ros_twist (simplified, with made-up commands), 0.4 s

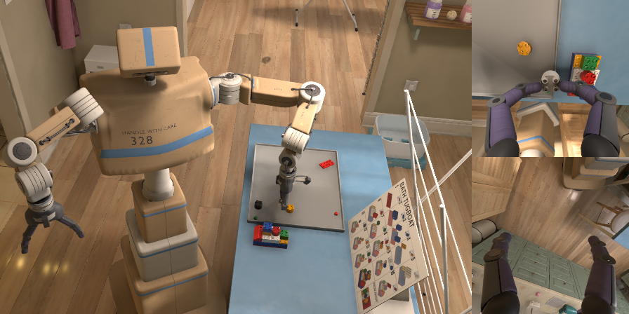R 406 -393 368, 0 0 -100, 0 100 0, 126, tips 0 -74 146, 0 74 147. L 300 399 118, -1 0 -100, 92 -40 -1, 25, tips 0 22 130, 0 -20 130. Base. Camera 1354 -312 1431, -68 33 -66, 40 92 5

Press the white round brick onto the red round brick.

right_twist: {linear: {x: 0.000, y: -0.002, z: 0.000}, angular: {x: 0.00, y: 0.00, z: 0.00}}
right_gripper: {position: 0.126}
right_thumb: {thumb_x: 0.000, thumb_y: 0.000, thumb_z: 0.000}
right_index: {index_x: 0.000, index_y: 0.000, index_z: 0.000}
left_twist: {linear: {x: 0.148, y: -0.113, z: -0.013}, angular: {x: 0.00, y: -0.01, z: -0.17}}
left_gripper: {position: 0.010}
left_thumb: {thumb_x: 0.000, thumb_y: 0.000, thumb_z: 0.000}
left_index: {index_x: 0.000, index_y: 0.000, index_z: 0.000}
cmd_vel: {linear: {x: 0.000, y: 0.000}, angular: {z: 0.000}}
